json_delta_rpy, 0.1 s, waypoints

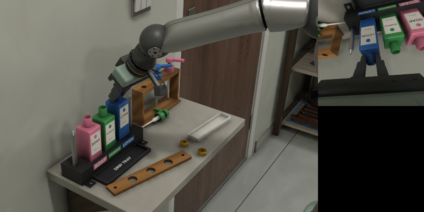R 630 117 168, 58 -6 -81, 11 99 0, 21. Camera -46 937 742, 48 -72 -50, -83 -56 2

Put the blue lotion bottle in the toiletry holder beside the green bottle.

{"arm": {"position": {"x": 0.1, "y": 0.1, "z": -7.4}, "rotation": {"roll": -0.2, "pitch": -0.2, "yaw": 0.3}, "grip": 0.13}}
